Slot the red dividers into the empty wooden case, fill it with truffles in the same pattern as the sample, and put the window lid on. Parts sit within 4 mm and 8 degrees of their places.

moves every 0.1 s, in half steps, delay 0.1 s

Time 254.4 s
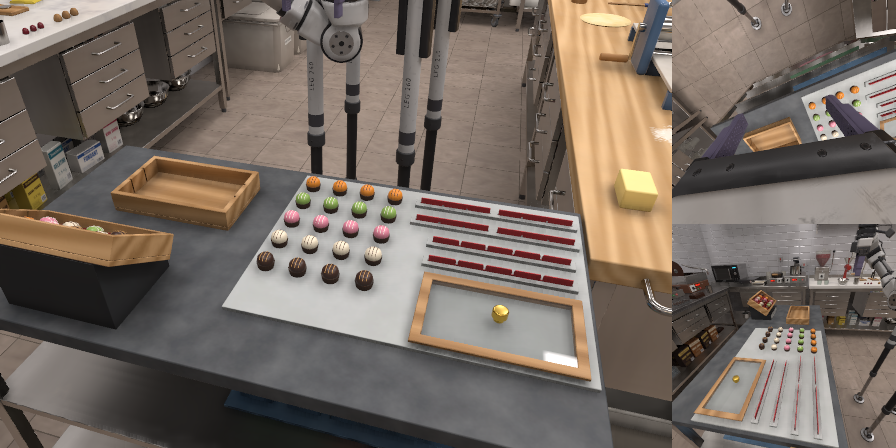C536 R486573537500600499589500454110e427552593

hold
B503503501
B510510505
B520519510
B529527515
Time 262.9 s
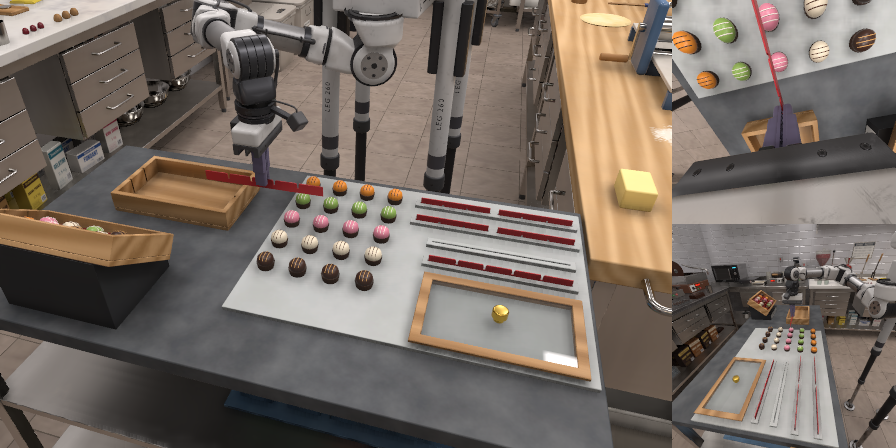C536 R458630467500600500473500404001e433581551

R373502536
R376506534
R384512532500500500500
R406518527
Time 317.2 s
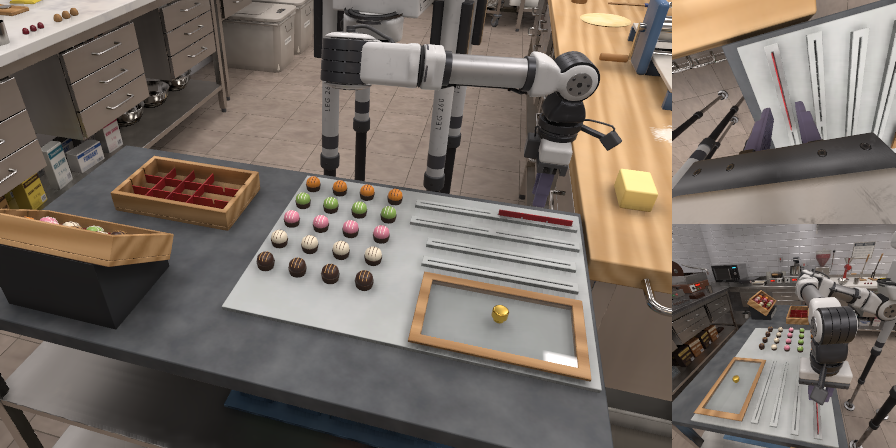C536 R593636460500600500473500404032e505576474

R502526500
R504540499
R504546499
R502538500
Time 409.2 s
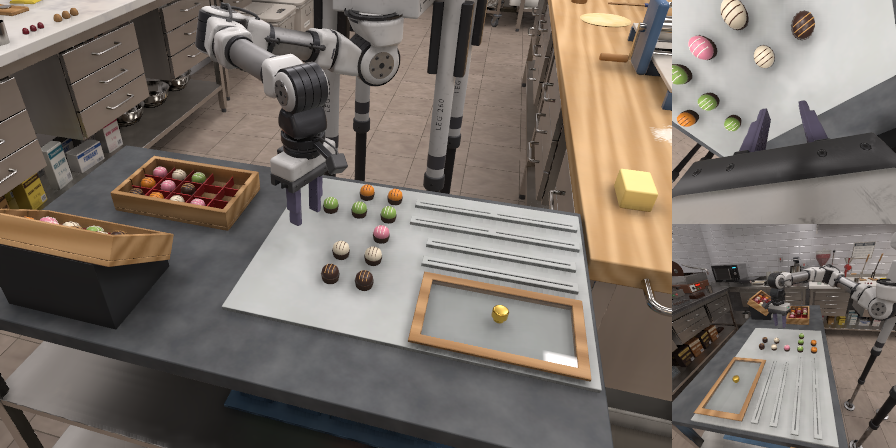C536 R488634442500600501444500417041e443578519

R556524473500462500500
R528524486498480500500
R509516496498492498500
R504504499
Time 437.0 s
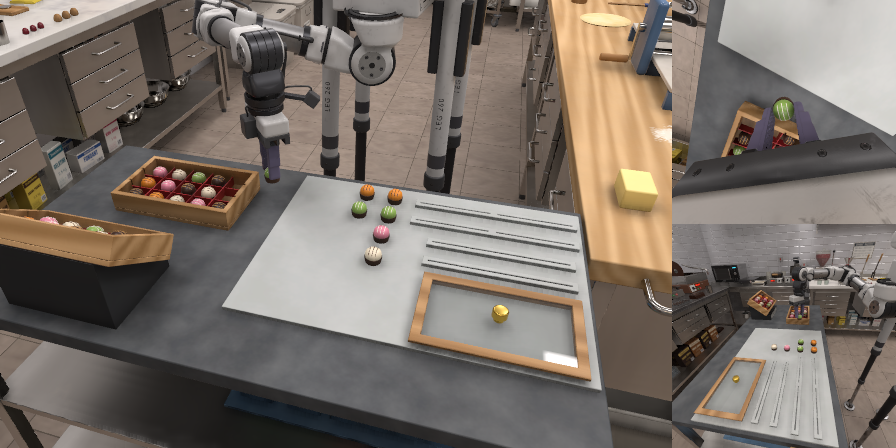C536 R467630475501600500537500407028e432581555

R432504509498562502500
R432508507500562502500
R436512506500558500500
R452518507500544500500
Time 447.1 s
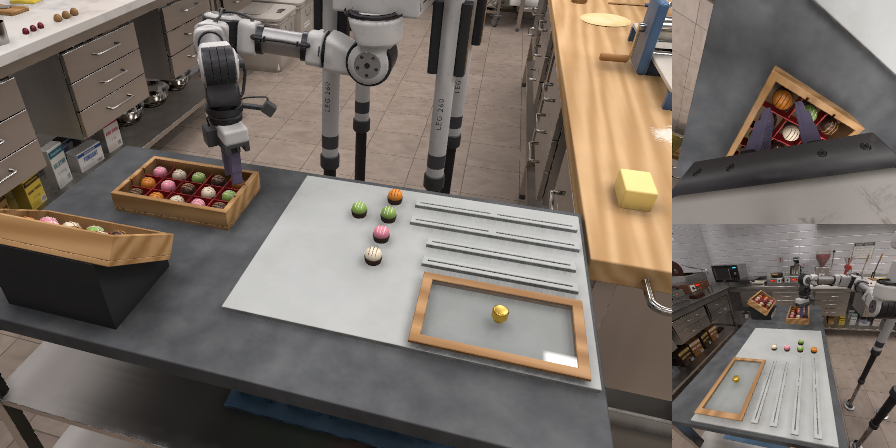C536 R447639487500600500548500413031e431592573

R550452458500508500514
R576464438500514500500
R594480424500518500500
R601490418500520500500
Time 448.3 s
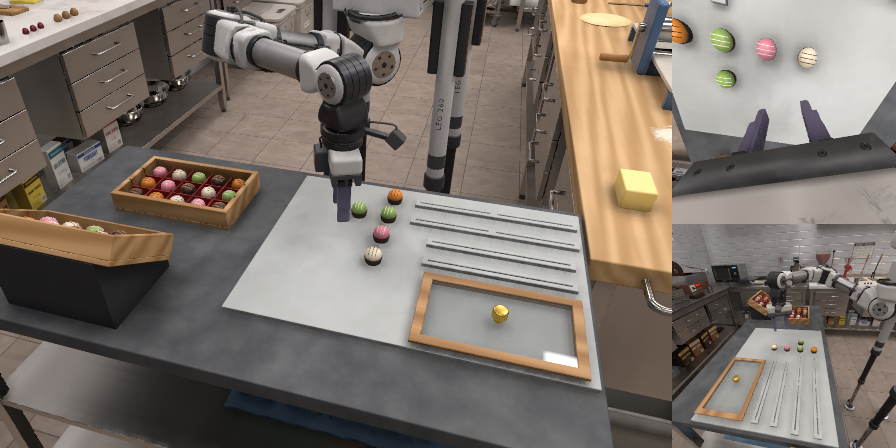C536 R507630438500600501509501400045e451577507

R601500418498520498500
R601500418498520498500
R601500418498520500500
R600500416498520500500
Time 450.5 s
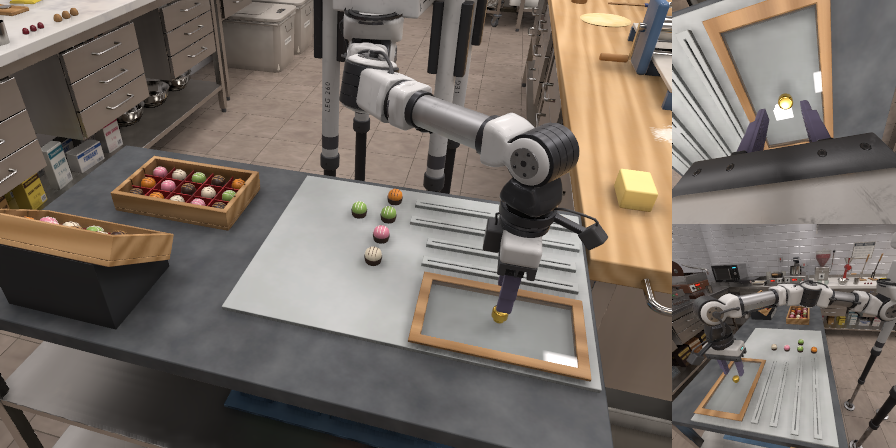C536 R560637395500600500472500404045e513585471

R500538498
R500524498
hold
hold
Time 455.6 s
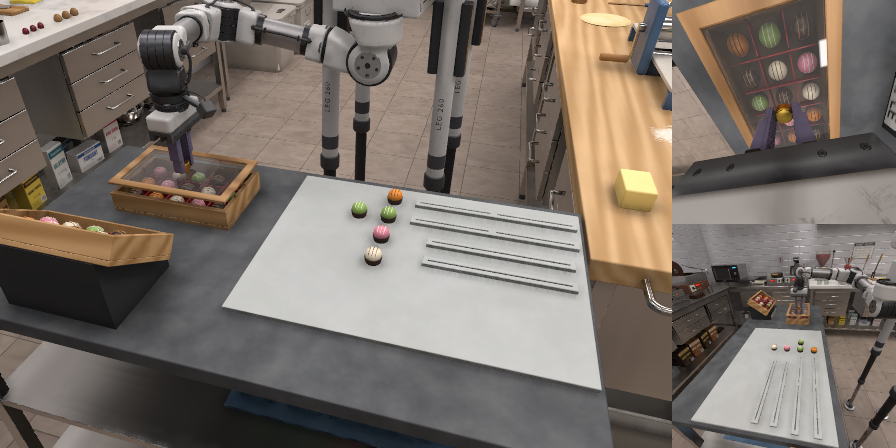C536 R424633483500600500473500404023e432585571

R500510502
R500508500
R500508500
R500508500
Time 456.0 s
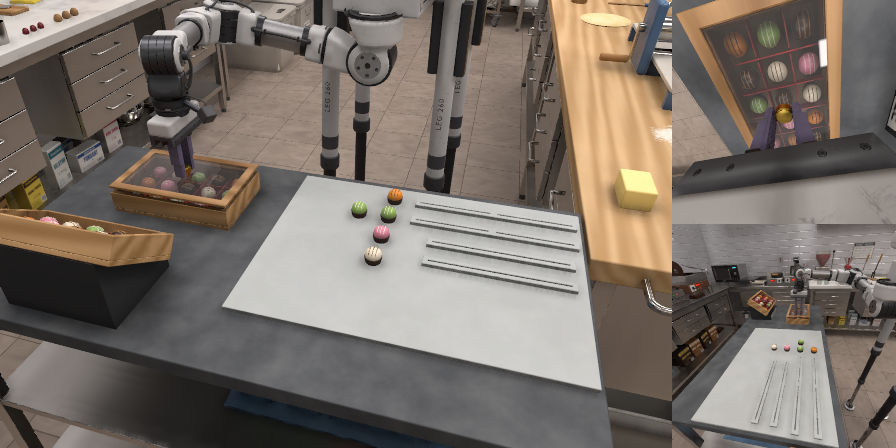C536 R424635483500600500473500404023e432586571

R500510500
R500510500
R500506500
hold
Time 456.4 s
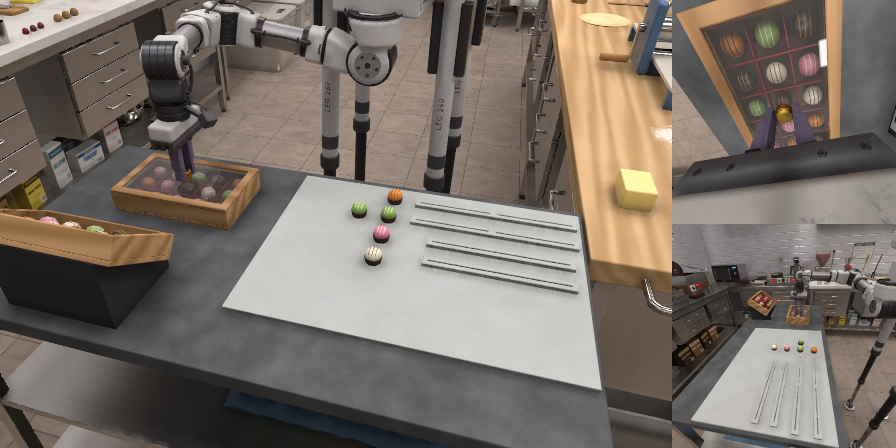C536 R424637483500600500473500404023e432587572

R500502500
hold
hold
R500502500502500500513
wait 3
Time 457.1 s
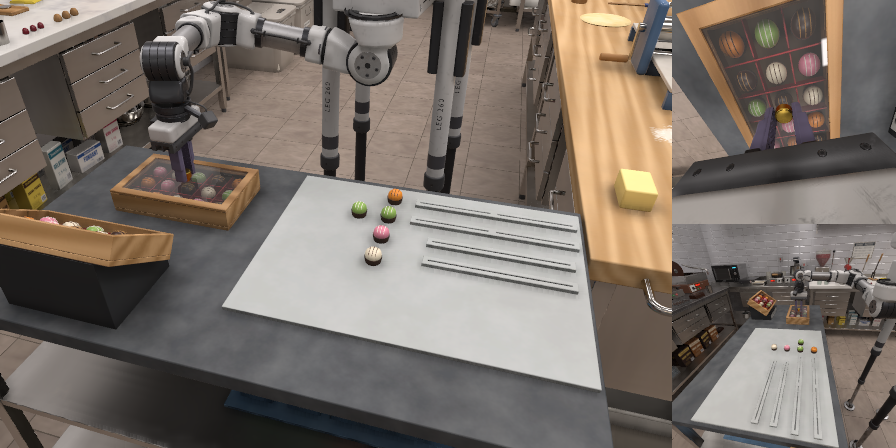C536 R424637483500600500473500404023e432587571

R500502500
hold
R500492500
R500478500
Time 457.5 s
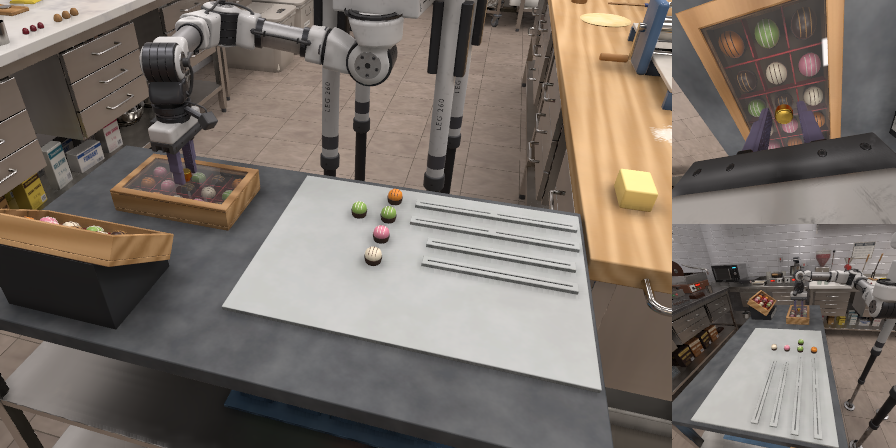C536 R424638483500600500473500404036e432587571

R500452500
R500422500
R502402500500500498524
R502396498
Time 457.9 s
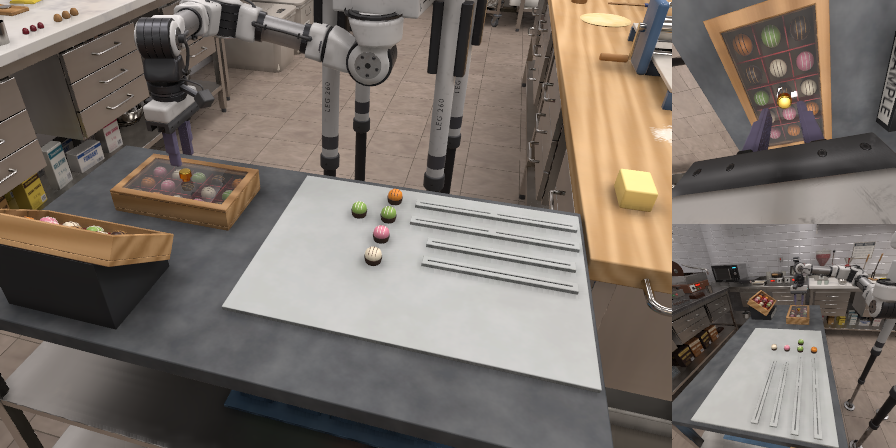C536 R424625483500600500473500404036e433582571

R500412498
R500442500
R500470500
R500488500
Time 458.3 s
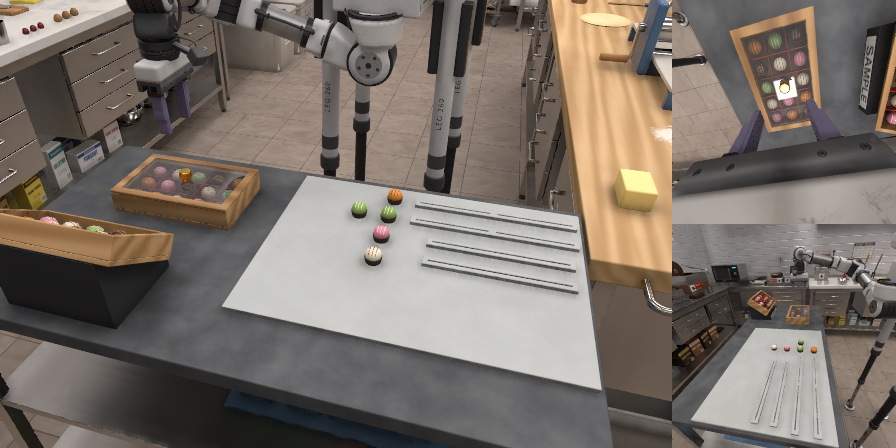C536 R424608483500600500473500404060e435574568

hold
hold
hold
hold
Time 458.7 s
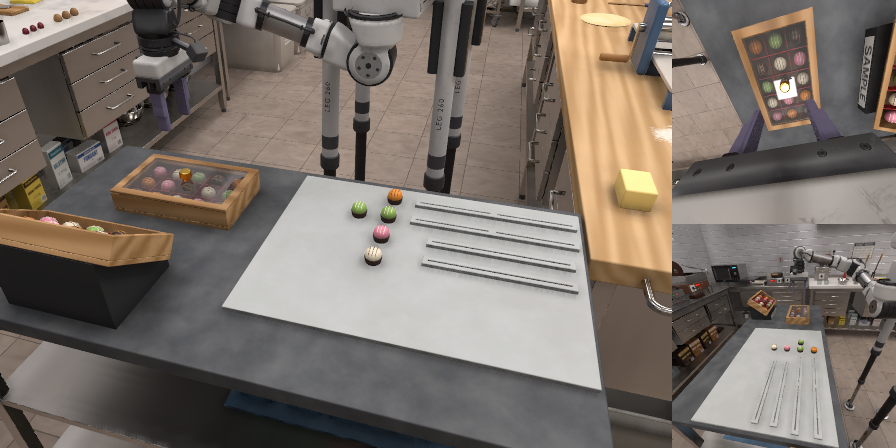C536 R424608483500600500473500404060e435573568

hold
hold
hold
hold
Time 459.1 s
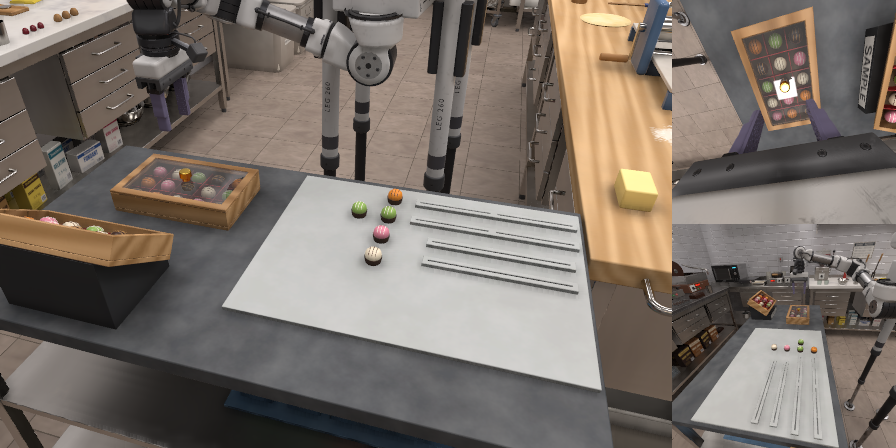C536 R424608483500600500473500404060e435573568

done
